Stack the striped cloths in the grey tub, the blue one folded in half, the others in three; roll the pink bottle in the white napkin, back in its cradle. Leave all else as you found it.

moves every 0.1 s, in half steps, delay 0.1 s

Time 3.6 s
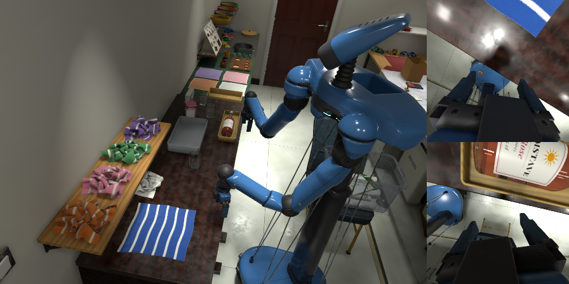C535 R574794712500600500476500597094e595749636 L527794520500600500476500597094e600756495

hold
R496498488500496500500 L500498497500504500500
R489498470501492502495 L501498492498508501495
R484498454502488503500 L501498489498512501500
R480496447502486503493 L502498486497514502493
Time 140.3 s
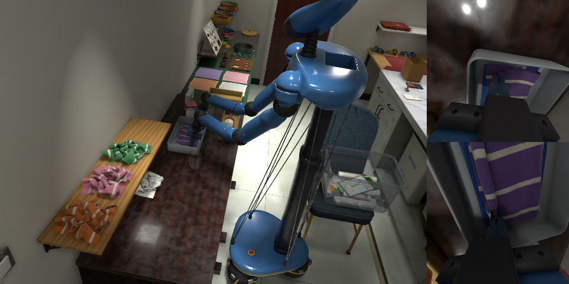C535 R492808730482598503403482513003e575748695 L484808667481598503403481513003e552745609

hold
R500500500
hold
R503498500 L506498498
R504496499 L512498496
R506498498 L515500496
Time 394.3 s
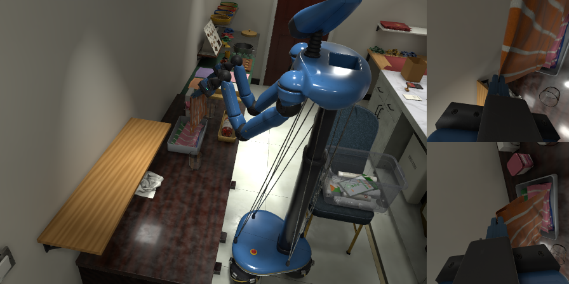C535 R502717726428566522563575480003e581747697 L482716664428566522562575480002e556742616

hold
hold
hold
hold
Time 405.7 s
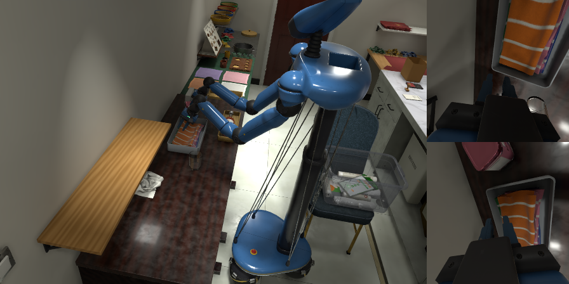C535 R480770727454588510587547483024e577745695 L467770663454588509587547483024e551744609

R530470486501502504500 L527468486499500506500
R515484493 L513484494500500503500
L503496500
hold
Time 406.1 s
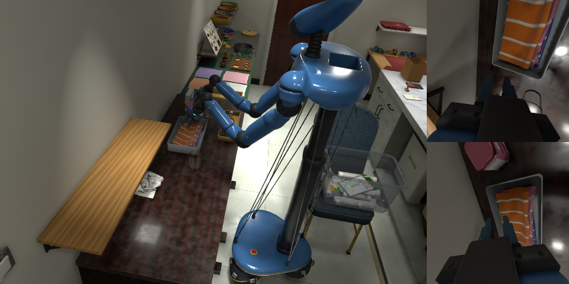C535 R486765724451587511585550482024e582749693 L473765660451587510585550483024e556747607

hold
hold
R502498499
R502500496502496499500 L500500497503498500500
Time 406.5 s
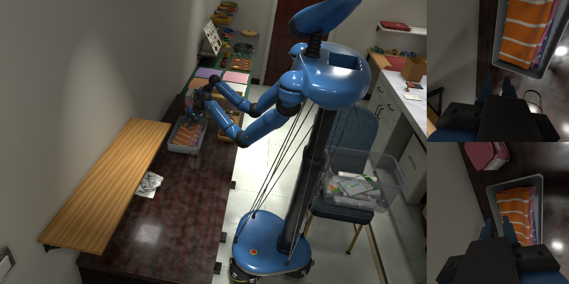C535 R486765724452587510585550482024e581749693 L472765660451587510585550483024e556747607

R500504490504490499500 L499504496504492499500
R499508486509486498503 L499508493507486497500
R499508483510482497500 L498508491510482497500
R498510481510478497500 L497508490510480497503
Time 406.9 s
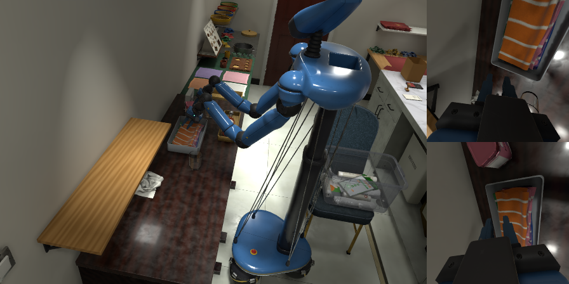C535 R486766722452587511587549492024e582749692 L472766659452587510587549492024e556748606

R499510480512478496500 L497510490512478496500
R501512479513476494500 L498512488513476494500
R500512477513474494500 L497512487515474496500
R498512476513474494500 L497512487515472496504
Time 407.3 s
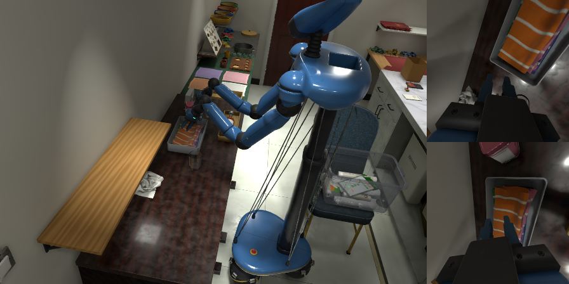C535 R485769717453588510588545515027e582750690 L472769656453588510588546514027e556749604

R497512474515472496500 L497512487515472496500
R499514473515470496503 L497514487515472493500
R499514473516470495500 L497514487515470493500
R499514473516470495500 L497514487516470495500
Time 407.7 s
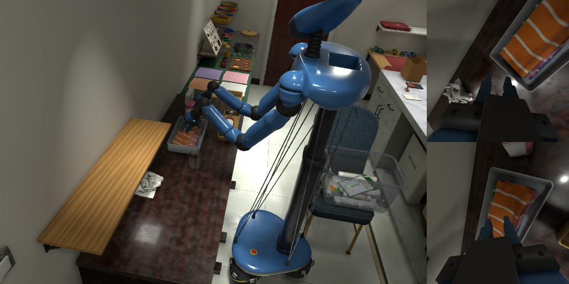C535 R485772712454588510584540536027e583751688 L471771654454588510584540536028e557749603

R499514473515470493500 L496514485516470495500
R499514473515470493500 L496514485516470495503
R498514471516470495500 L497514487516470495500
R500514472516470495500 L499514486516470495500
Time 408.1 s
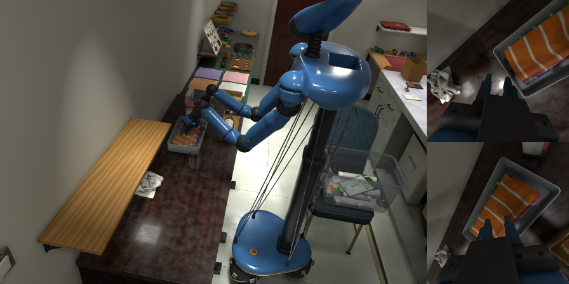C535 R484775705456589510573529562030e584752684 L470775651455589511573529562031e557751600

R499514473516470495500 L499514486516470495500
R499514473516470495503 L497514487516470495500
R498512476515472496500 L497514487515472493500
R498512476513474494504 L497512487513474494500
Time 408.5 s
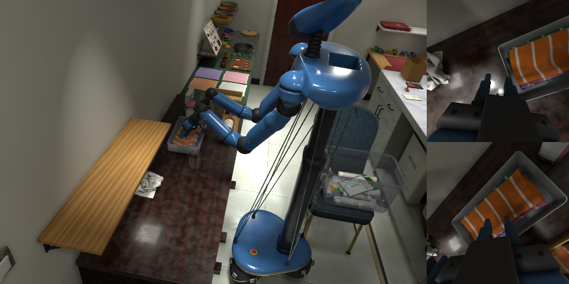C535 R484778699457589512558518580030e584752682 L469779648457590511558518580031e557751598

R500512477513474494500 L496510488513476497503
R498510478512476496505 L497510490513476497500
R499510480512478496500 L500510490512478496500
R499508483510480497500 L500510490510482497500
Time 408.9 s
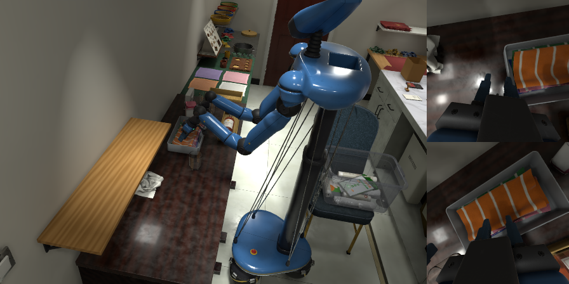C535 R484781695458590512544509589035e584752680 L469781645457590512544509589032e558752597

R500508484509484498500 L498508491510484497500
R500508487507486497500 L498506494507484497500
R500506490506488498500 L499504496506488498500
R499502493504492499500 L500502497504492499500
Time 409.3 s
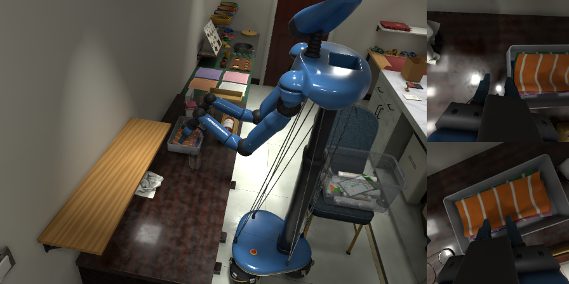C535 R484783692458590513533502594035e585753679 L468783644458590513533502594034e558753596

hold
L500500500
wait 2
B500502500
B500508502
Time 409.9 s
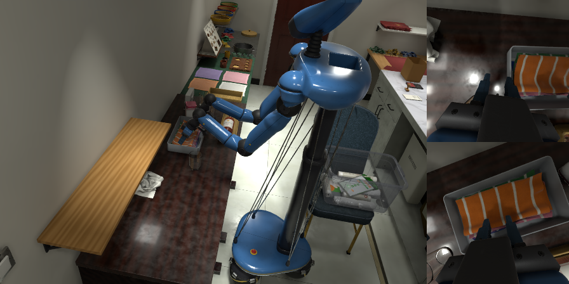C535 R484783691458590513531500595035e585753678 L468783643458590513531500595034e559753595

B499517504
B498527506
B498535508
B497542510
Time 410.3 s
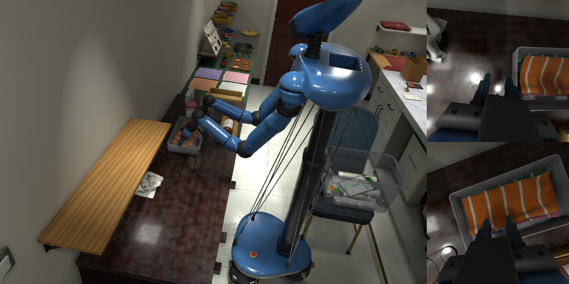C535 R481783684458590512530501596035e582753671 L467783636457590512530501596034e557753588

B497548511
B497552512
B497555512
B496556513
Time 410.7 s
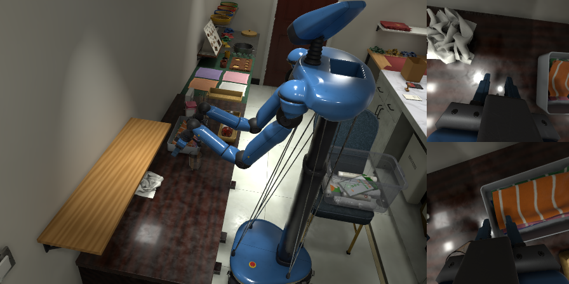C535 R474783658458590511526500596035e576753649 L461783609457590511526500596034e553753566

B496556513
B496555513
B496553512
B497549511
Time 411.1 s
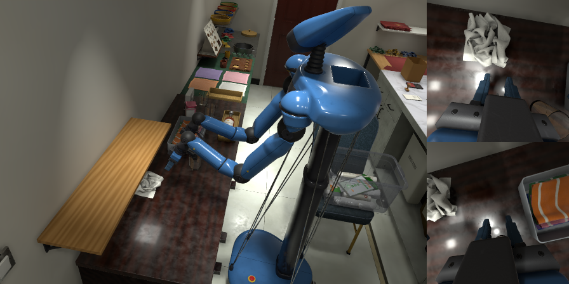C535 R466783623457590510522500598035e567753616 L455783574457590510522500598034e549753532

B498543510
B498536509
B498529507
B499521505
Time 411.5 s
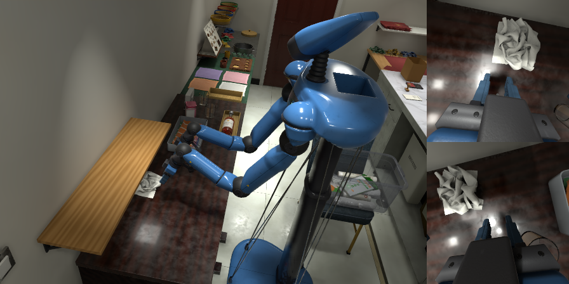C535 R462783602457590509519500598035e564753602 L452783553457590509519500598034e547753516

B499512503
hold
hold
hold
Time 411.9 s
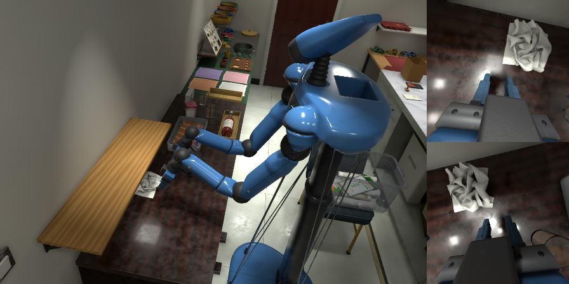C535 R460783594457590508518500598035e562753595 L451783545456590508518500598034e547753510

hold
hold
hold
hold
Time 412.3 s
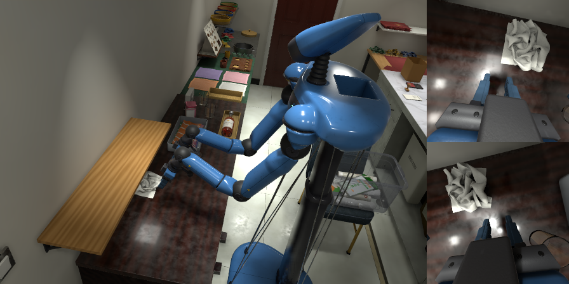C535 R461783596457590508518500598035e563753595 L451783547456590508518501598034e547753510

hold
hold
R497506500497496502500 L497504505500506500500
R496510495497492505500 L492510506501514502500
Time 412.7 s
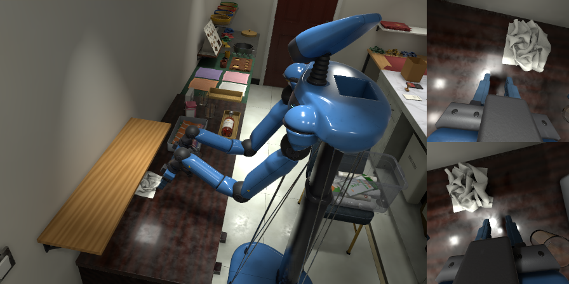C535 R461783595457590508518500598035e562753595 L451783546456590508518500598034e547753510

R495514491496490508500 L489514506502520503500
R493514491496488508500 L488516504502524503500
R493518491495486509500 L486516508502526503500
R493520491493486511497 L486516511502530503497
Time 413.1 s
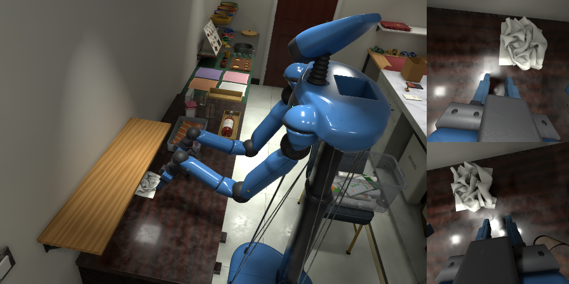C535 R459786594452588502511504599035e565754596 L449786547457589515532500595034e546753509

R491520489493484511500 L486518511502530506500
R491520489494484512500 L483520511502530506500
R491522489494484512500 L483522511502530503500
R490524488493484511500 L483522511502530503500
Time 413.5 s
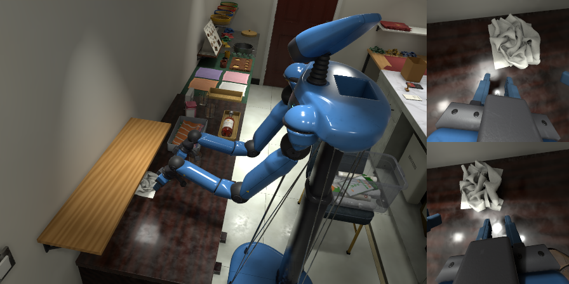C535 R457790591445583492499509600032e568756597 L446790550458587526553500585032e544752507

R487524487493486511500 L483522511502528503500
R488524489495486509500 L484522512502526503500
R488524489496488508497 L484524512502522503500
R487524490496490508500 L486524511501518502497
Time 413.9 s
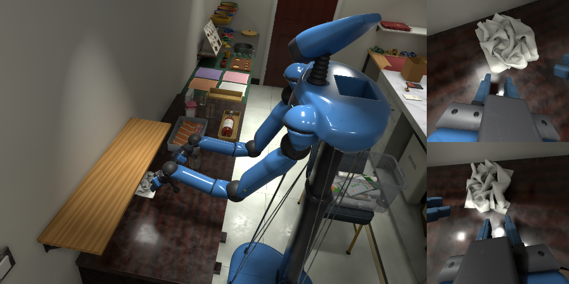C535 R454797588440578480485513598032e569756598 L441796553464585537571500570031e538749507

R487522490497494505500 L489524512501512502500
R487522493497496502500 L487522513501508502500
R485524491 L488526514
R483524491 L490526513
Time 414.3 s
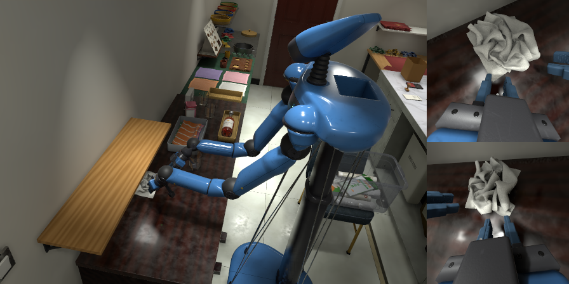C535 R452801586439575476480515597029e568755599 L439801555466585541577500564028e535746508

R481524492 L492528512
R479520493 L492524512
R482518494 L493522511
R485514497 L493516511
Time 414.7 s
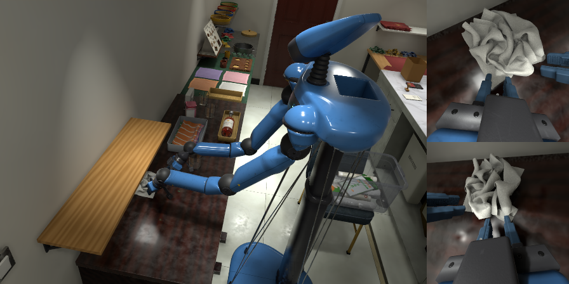C535 R447807585439575476480515597029e563753598 L436807558466585541577500563028e531743510

R489510499 L495512509
R489506499501500502497 L495508507
R494504499501500502496
R500500500500500500509 L500500500
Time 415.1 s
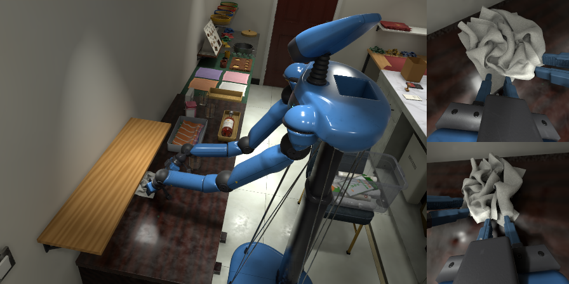C535 R444809584439575476480515597029e559751598 L435810560466585541577500564028e528740511

hold
L500500500
R500500500
hold
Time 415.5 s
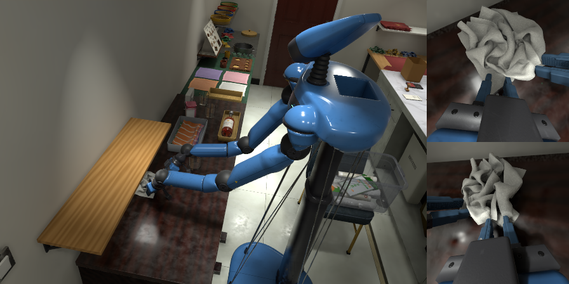C535 R444809584439575476480515597025e559751598 L435811560466585541577500564028e528740512

hold
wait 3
R500498497 L500498497
hold
R499500498
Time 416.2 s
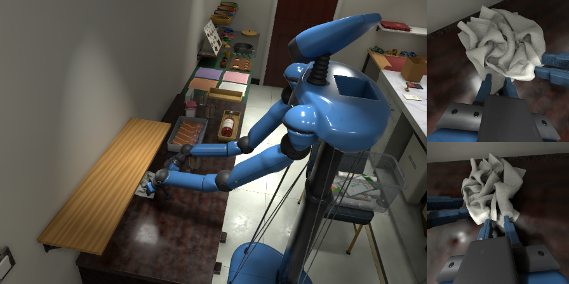C535 R444809584439575476480515597028e559751598 L435810560466585541577500564028e528740511

L500500500
hold
L498500501
R500502500 L495502504
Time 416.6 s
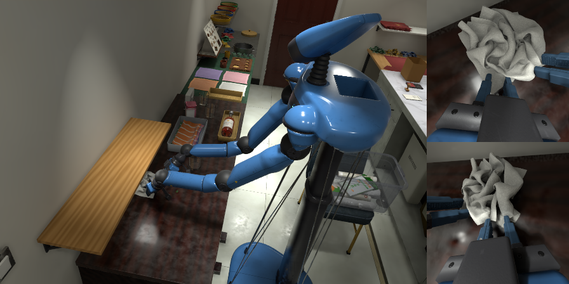C535 R444810584439575476480515597028e558750598 L435811560466585541577500564028e528740511

R500506500 L492504506
L494506505
R500502500
R502504499 L500504500
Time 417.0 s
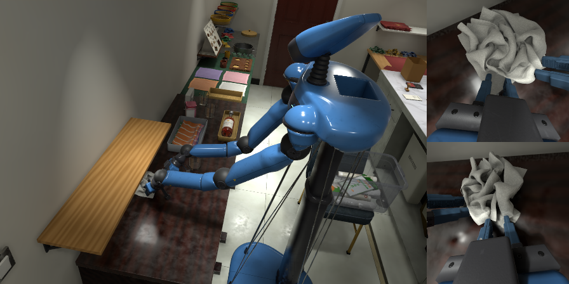C535 R444810584438575476480515597028e558750598 L433811561466585541577500564028e525737512

hold
R500506500 L502506499
hold
R500508500
L500506500499500498493
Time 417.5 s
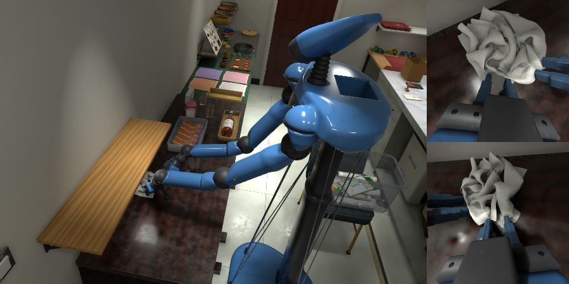C535 R444810584438575476480515597027e558750598 L433811561466585541577500564028e525737513

hold
hold
L500506500500500500500
hold
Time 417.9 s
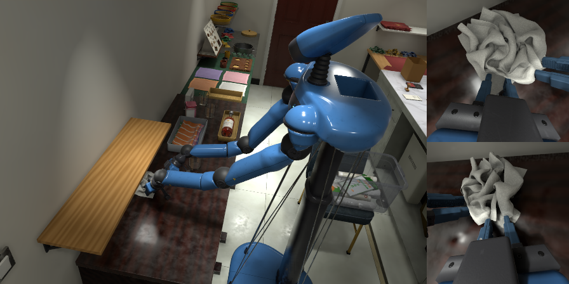C535 R444810584438575476480514597028e558750598 L433811561466585541577500564023e524736513

L502508499
R500510500 L500508500499500498497
L500508500499500498497
L500508500500500500493
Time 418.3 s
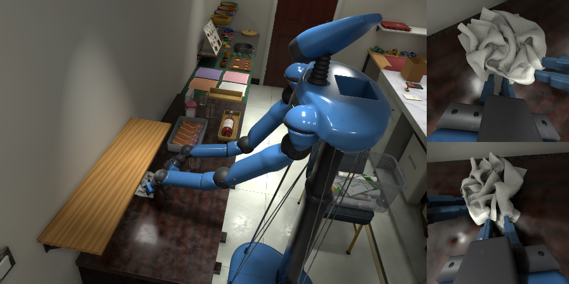C535 R444810584438575476480514597027e558750598 L433811561466585541577500564019e525736513

R500508500
L499508498
R500510500
L502506499499500498497
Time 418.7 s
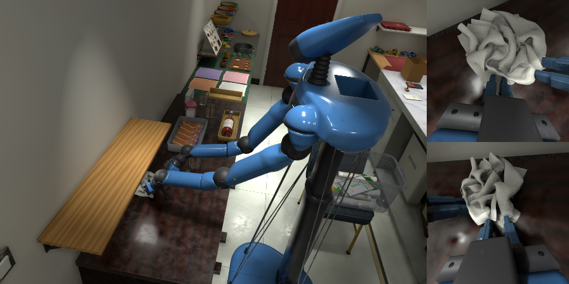C535 R444810584438575476480514597028e558750598 L433811561466584541577500564012e525737513

hold
L499506498499500498495
L499508498
R500508500 L498508497
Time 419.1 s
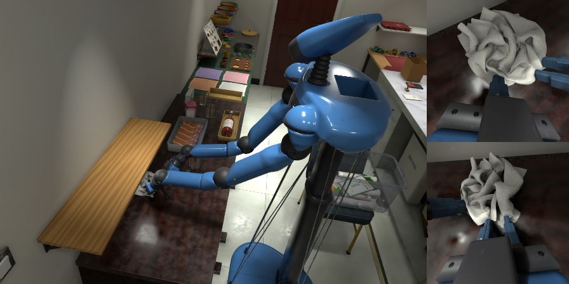C535 R444810584438575476480514597027e558750598 L433811561466585541577500564000e525736513

hold
R500510500 L496508498
hold
L498506497
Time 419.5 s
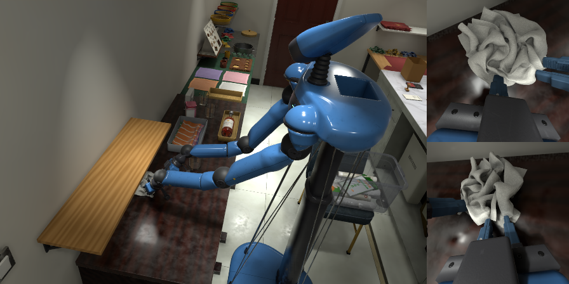C535 R444810584438575476480514597027e558750598 L433811561466585541577500564000e524736513

hold
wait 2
L499506496
L500506490
L500506484
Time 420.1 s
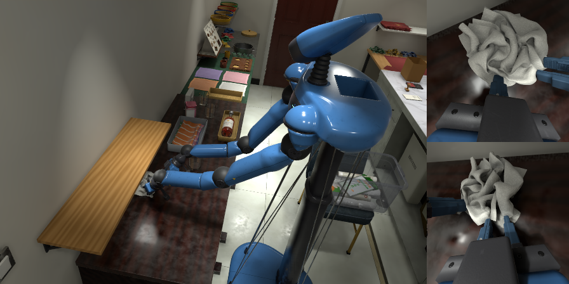C535 R444810584438575476480514597027e558750598 L433811560466585541577500564000e524736512

L501506482
L503506478
L502506473
L499506467
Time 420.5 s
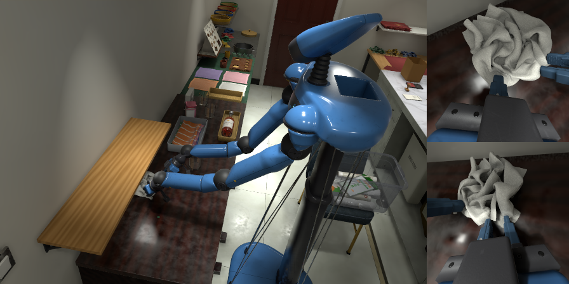C535 R444810584438575476480514597027e558750598 L433811556466585541577500564000e526738510

L497506461
L496506457
L497506454
L495506453
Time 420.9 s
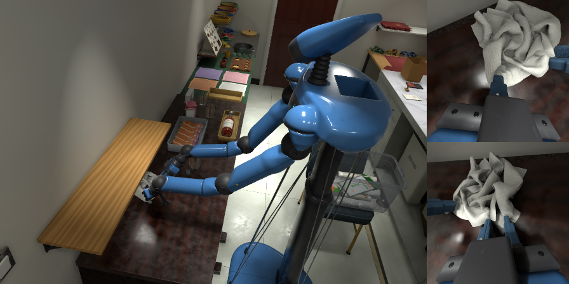C535 R444810584438575476480514597027e558750598 L432811549466585541577500564000e527740506

L494506451
L494506451
L494506451
L495506455
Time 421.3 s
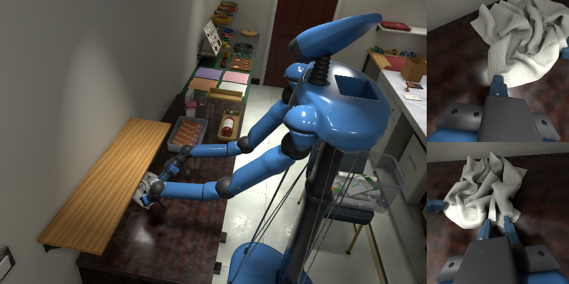C535 R444810584438575476480514597027e558750598 L432811537466585541577500564000e528742501

L494506461
L495506465
L496506473
L498506481
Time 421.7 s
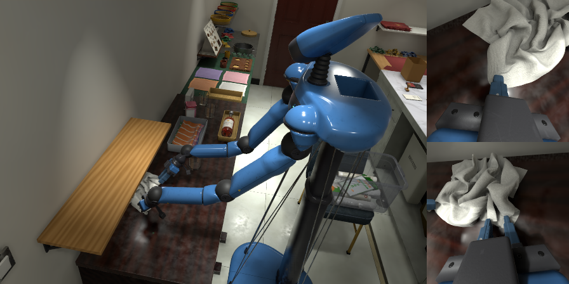C535 R444810584438575476480514597027e558750598 L431811529466585541577500564000e527742497

hold
hold
hold
hold
L498506491
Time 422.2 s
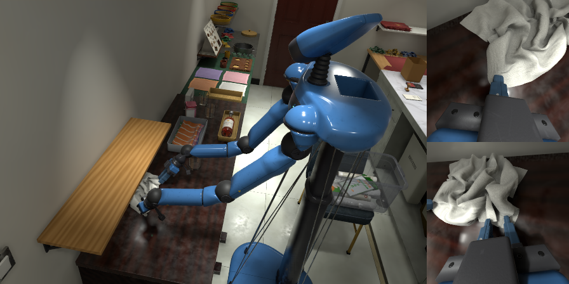C535 R444810584438575476480514597027e558750598 L430811528466585541577500564000e527742497

L499506480
L499506470
L497506464
L496506460
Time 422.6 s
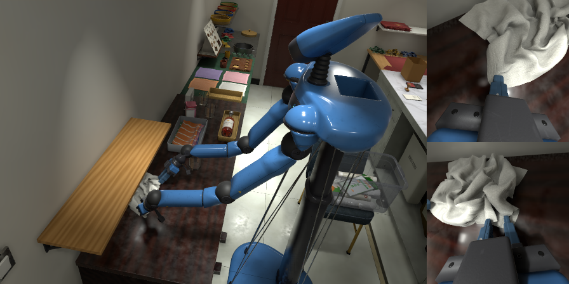C535 R444810584438575476480514597027e558750598 L430811524466585541577500564000e527742495

L498506458
L499506457
L498506458
L497506461
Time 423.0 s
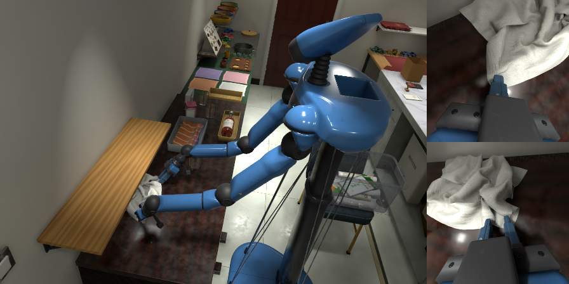C535 R444810584438575476480514597027e558750598 L430811514466585541577500564000e527742491

L497506464
L498506468
L498506478
L500506487
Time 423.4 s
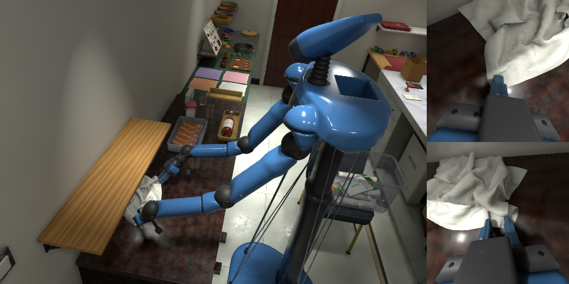C535 R444810584438575476480514597027e558750598 L430811507466585541577500564000e526741488

hold
L499506498
hold
L497502500500500500500
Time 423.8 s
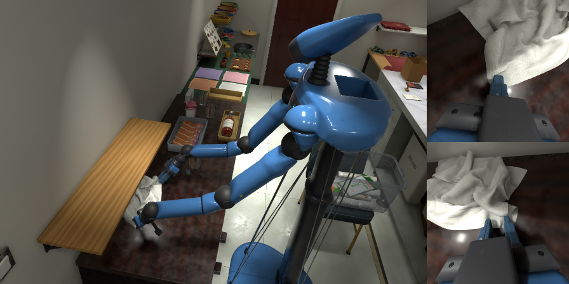C535 R444810584438575476480514597027e558750598 L430811506466585541577500564000e526741488

hold
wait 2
L498502501500500500530
L500502500
L500504500
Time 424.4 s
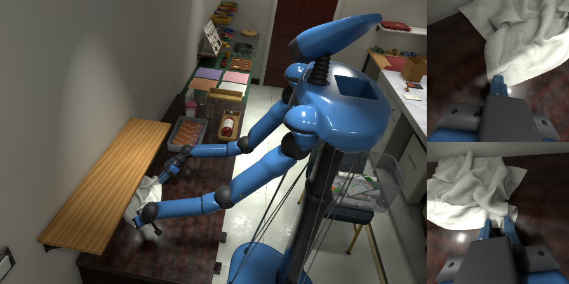C535 R444810584438575476480514597027e558750598 L429811506466585541577500564001e526741488

hold
L500504500
hold
hold
